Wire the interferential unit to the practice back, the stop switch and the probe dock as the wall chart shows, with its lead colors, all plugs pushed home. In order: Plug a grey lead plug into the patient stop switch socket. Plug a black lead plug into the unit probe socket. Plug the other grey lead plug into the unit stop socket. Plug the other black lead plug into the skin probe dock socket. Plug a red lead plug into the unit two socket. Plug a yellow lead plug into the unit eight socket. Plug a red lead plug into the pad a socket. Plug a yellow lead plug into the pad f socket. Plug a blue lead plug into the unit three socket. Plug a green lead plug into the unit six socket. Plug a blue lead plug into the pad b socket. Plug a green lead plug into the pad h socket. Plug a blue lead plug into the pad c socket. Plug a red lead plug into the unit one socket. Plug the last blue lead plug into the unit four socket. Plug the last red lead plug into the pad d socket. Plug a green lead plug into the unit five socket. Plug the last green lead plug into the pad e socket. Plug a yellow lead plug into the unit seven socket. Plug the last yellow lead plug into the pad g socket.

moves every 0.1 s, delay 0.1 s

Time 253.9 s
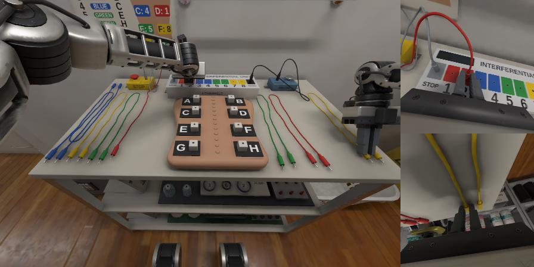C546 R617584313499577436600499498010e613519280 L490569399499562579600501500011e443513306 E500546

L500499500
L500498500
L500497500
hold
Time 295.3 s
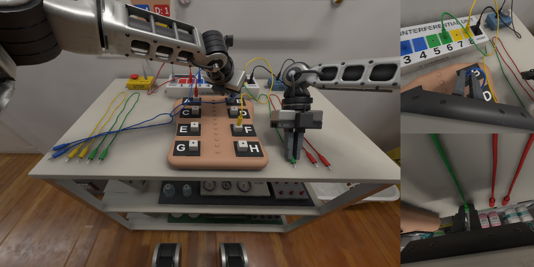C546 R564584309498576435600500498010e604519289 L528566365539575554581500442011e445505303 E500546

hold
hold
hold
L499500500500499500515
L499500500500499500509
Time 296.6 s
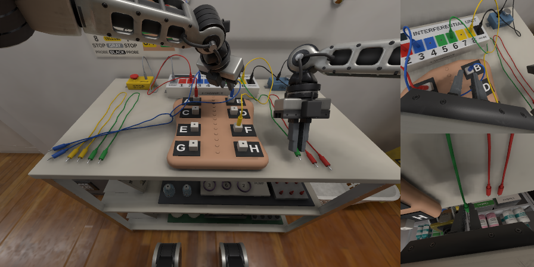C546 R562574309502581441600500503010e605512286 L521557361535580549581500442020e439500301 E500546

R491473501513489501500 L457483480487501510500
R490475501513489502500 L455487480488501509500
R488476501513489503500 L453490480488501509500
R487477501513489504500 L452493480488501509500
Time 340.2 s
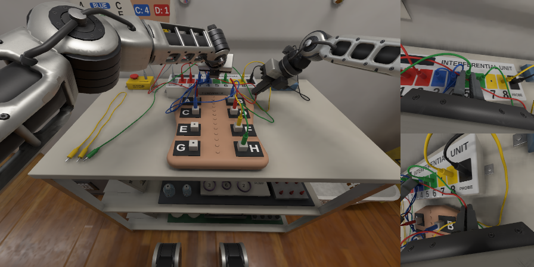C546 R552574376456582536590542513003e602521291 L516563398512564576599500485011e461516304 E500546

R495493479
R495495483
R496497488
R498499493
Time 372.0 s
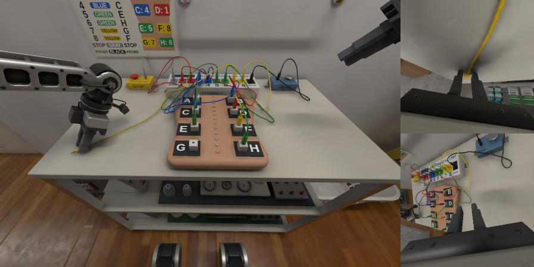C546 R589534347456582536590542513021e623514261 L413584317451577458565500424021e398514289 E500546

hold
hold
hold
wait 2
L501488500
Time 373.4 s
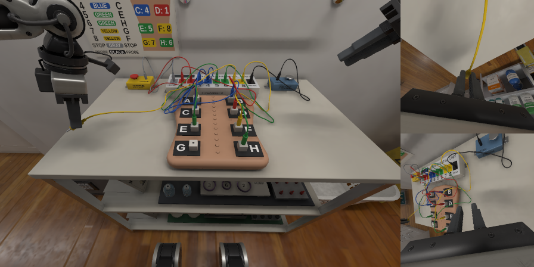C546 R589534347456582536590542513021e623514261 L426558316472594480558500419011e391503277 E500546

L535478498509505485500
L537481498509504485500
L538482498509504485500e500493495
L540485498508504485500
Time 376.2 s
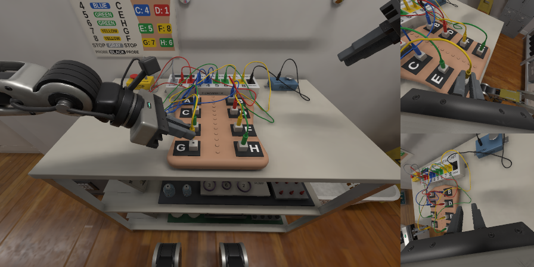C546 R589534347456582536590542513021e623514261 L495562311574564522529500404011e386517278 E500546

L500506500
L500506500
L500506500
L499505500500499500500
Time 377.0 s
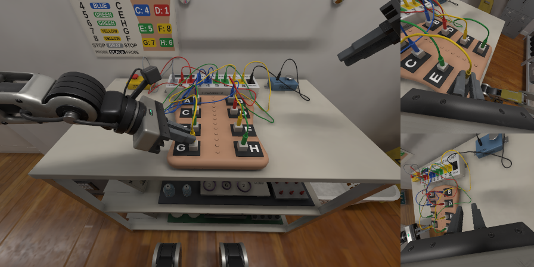C546 R589534347456582536590542513021e623514261 L495565311574563523530500405011e386519278 E500546

L498510500
L498511500
L498511500
L498509500
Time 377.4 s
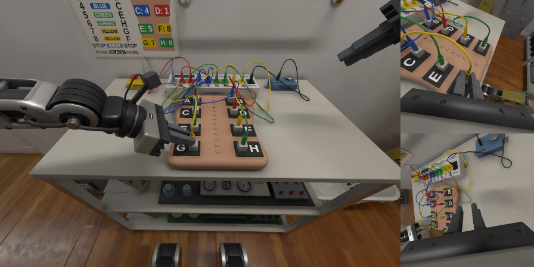C546 R589534347456582536590542513021e623514261 L495567311575562523530500404011e386521278 E500546

hold
L498506500
L499503500
L499501500
L499499501
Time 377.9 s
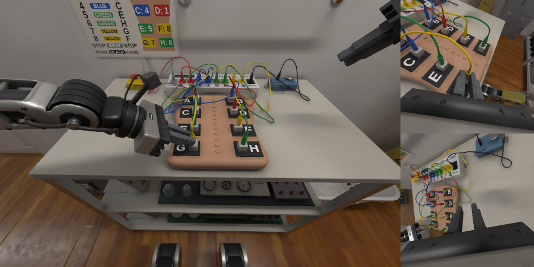C546 R589534347456582536590542513021e623514261 L495567311575562523530500404011e386521278 E500546

hold
hold
L499498500500500500514
L499498500500500500510
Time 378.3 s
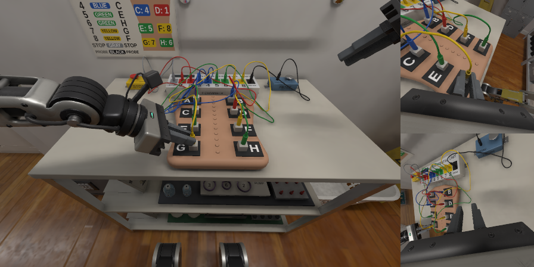C546 R589534347456582536590542513021e623514261 L495567311574563523530500404011e386520279 E500546

hold
L500500501
L500499500
L496490499
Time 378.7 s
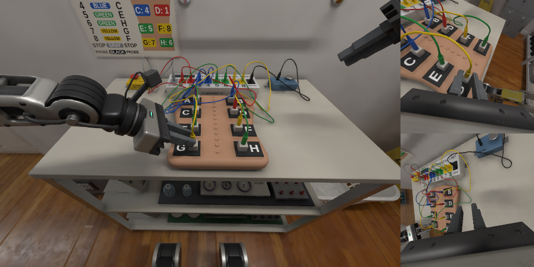C546 R589534347456582536590542513021e623514261 L495566311574563523530500405021e386520278 E500546

L490480498500499501500
L483474496500496502500e489486480
L477470496499492503500e489486476
L473470496497488505500
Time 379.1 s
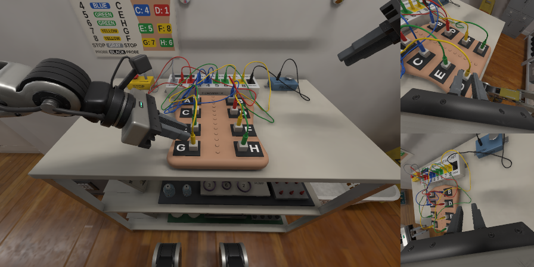C546 R589534347456582536590542513021e623514261 L491559310572565525532500405021e383517273 E500546

L469472497497486506500
L465474497497485506500
L461477497496485506500
L458480498496486506500
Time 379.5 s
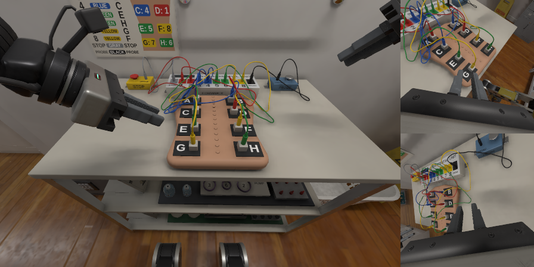C546 R589534347456582536590542513021e623514261 L477546308561571536551500414021e377514261 E500546

L455482499496486506500
L454485499495486505500
L453488499495487505500
L454490499496488505500
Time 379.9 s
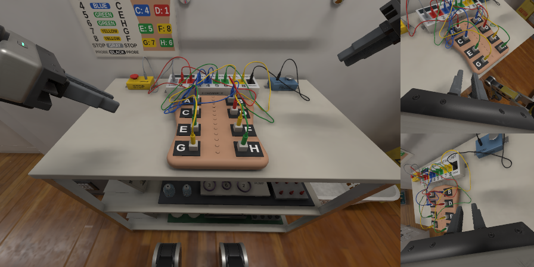C546 R589534347456582536590542513021e623514261 L458538307546578543568500427021e373518249 E500546

L458492500496489504500
L467495500497492503500
L477497500498495502500
L488499501499497501500
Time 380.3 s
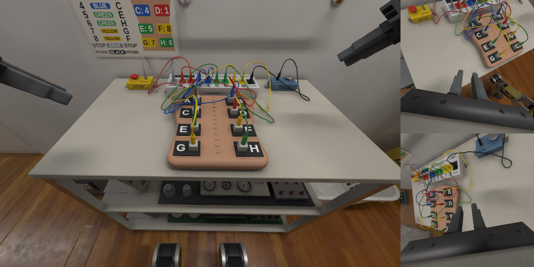C546 R589534347456582536590542513021e623514261 L440534307535582544579500438021e371523242 E500546

L496500501
hold
hold
hold
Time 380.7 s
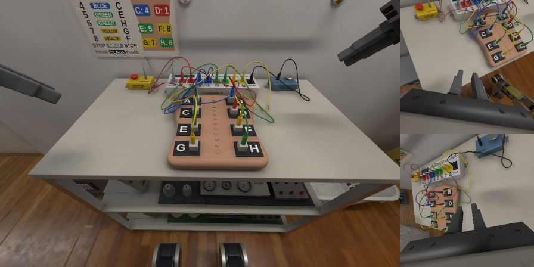C546 R589534347456582536590542513021e623514261 L437534307534583545580500440021e371523241 E500546

hold
hold
hold
hold
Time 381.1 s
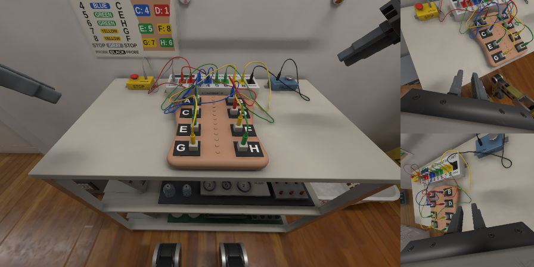C546 R589534347456582536590542513021e623514261 L437534307533583545580500440021e371523241 E500546

hold
hold
hold
hold
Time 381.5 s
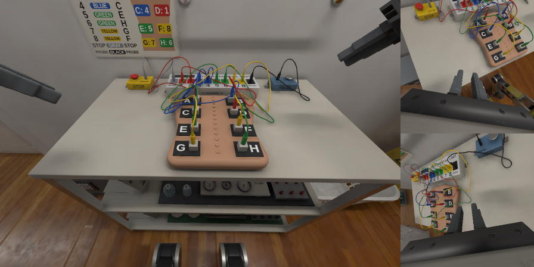C546 R589534347456582536590542513021e623514261 L437534307533583545580500440021e371523241 E500546

done
